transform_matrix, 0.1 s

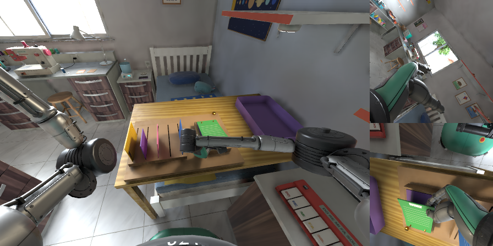R 462 -123 95, 83 -46 -32, -36 -1 -93, 1, tips 14 37 124, 24 53 126, 6 54 125, -10 43 56, -22 42 51. L 508 376 635, 96 -23 17, -23 -97 0, 96, tips 15 12 123, 21 -106 124, 4 -106 125, -13 -107 122, -28 -104 102. Base. Head -2 41. Camera 104 -2 556, 73 -2 -69, -3 -100 0
right matrix: -0.426 -0.364 0.829 0.462 -0.888 -0.008 -0.460 -0.123 0.173 -0.932 -0.320 0.095; gripper: 0.001; thumb: 0.014 0.037 0.124; index: 0.024 0.053 0.126; middle: 0.006 0.054 0.125; ring: -0.010 0.043 0.056; little: -0.022 0.042 0.051
left matrix: -0.167 -0.229 0.959 0.508 0.038 -0.973 -0.226 0.376 0.985 -0.001 0.171 0.635; gripper: 0.096; thumb: 0.015 0.012 0.123; index: 0.021 -0.106 0.124; middle: 0.004 -0.106 0.125; ring: -0.013 -0.107 0.122; little: -0.028 -0.104 0.102
base: 0.000 0.000 0.000
head: -0.030 0.711

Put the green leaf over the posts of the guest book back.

right matrix: -0.406 -0.452 0.794 0.454 -0.885 -0.021 -0.465 -0.121 0.227 -0.892 -0.391 0.094; gripper: 0.009; thumb: 0.014 0.032 0.124; index: 0.024 0.060 0.126; middle: 0.006 0.060 0.125; ring: -0.010 0.042 0.057; little: -0.022 0.041 0.052
